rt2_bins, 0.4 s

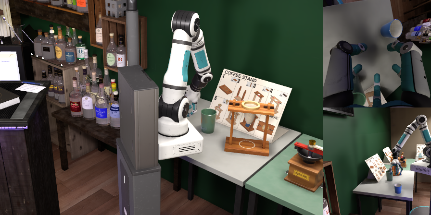R 248 361 138, -29 40 -87, 69 72 10, 86, tips 0 -51 147, 48 -15 147, 30 41 147, -30 41 146, -48 -16 146. Base. Camera -513 -1512 1110, 29 85 -43, 95 -32 1

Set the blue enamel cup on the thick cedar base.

0 86 160 103 128 209 87 116 128 128 128 128 128 128 128 128 128 128 128 128 128 128 128 128 128 128
